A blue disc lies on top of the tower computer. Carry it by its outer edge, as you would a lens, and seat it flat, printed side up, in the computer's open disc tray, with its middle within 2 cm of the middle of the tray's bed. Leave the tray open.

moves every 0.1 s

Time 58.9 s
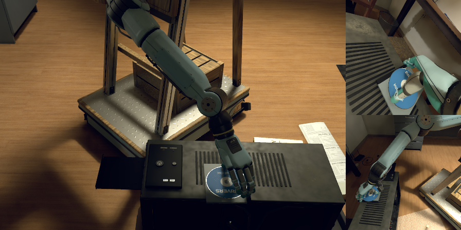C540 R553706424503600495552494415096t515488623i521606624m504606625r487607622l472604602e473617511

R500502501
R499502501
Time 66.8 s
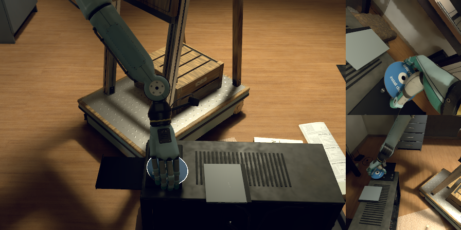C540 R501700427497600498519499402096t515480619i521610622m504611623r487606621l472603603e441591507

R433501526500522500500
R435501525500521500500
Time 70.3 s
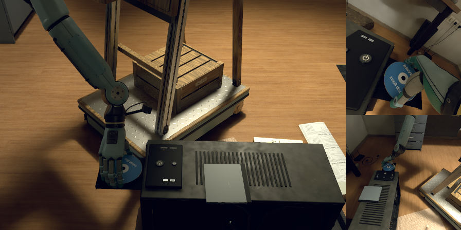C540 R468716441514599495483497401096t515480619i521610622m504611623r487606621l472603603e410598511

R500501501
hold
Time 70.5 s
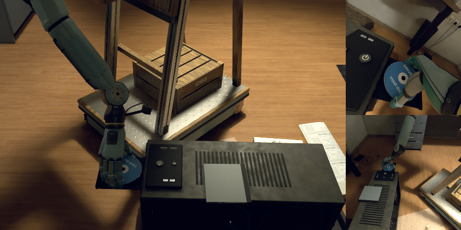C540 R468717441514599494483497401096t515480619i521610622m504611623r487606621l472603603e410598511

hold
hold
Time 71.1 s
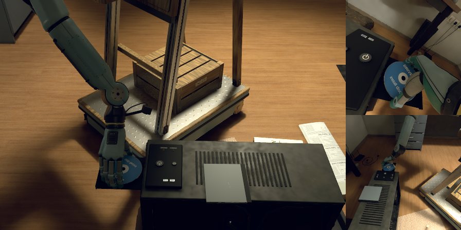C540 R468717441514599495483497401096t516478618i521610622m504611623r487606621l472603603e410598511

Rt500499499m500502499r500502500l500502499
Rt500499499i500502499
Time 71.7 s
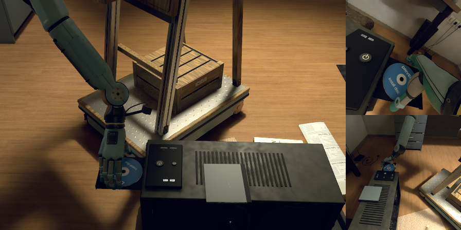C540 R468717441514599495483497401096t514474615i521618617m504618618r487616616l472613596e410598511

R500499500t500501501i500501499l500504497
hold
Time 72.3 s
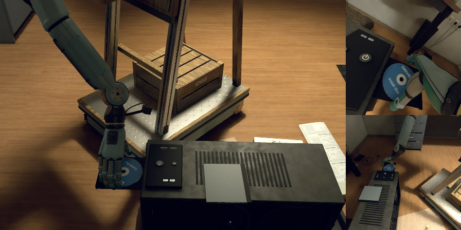C540 R468716441514599495483497401096t515475616i521618616m504619618r487619614l472616594e410598511

R499472501
R498463500e497469506
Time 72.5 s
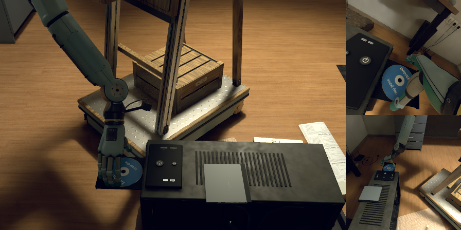C540 R468712441514599494483497402096t515475616i521618616m504619618r487619614l472616594e410595512

R496456500e495465508
R495454501
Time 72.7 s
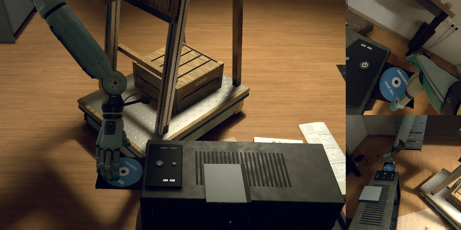C540 R467705441514599494483497402096t515475616i521619616m504619618r487619614l472616594e409590513

R495458501
R495466501
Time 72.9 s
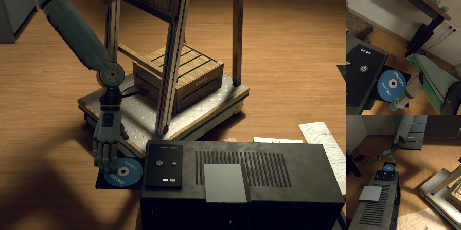C540 R467700441514599494483497402096t515475616i521619616m504619618r487619614l472616594e408583514

R497478501
hold
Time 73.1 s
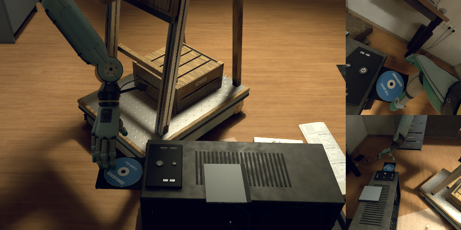C540 R466695441514599494483497401096t515475616i521619616m504619618r487619614l472616594e408579516

hold
hold
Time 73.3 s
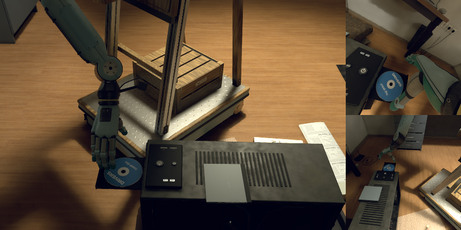C540 R466694441514599494483497401096t515475616i521619616m504619618r487619614l472616594e408578516

hold
hold
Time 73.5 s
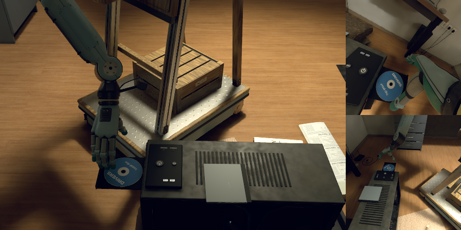C540 R466694441514599494483497401096t515475616i521619616m504619618r487619614l472616594e408578516

hold
hold
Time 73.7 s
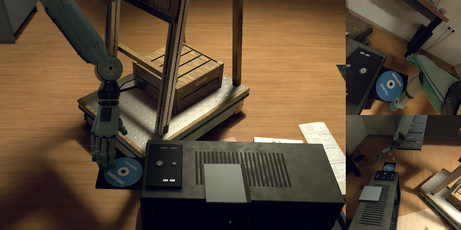C540 R466694441514599495483497401096t515475616i521619616m504619618r487619614l472616594e408578516

hold
hold
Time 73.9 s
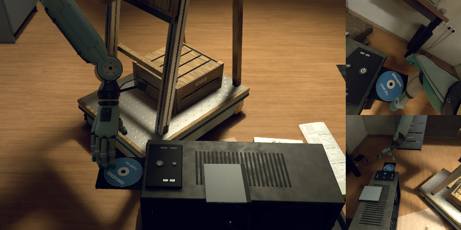C540 R466694441514599495483497401096t515475616i521619616m504619618r487619614l472616594e408578516

done
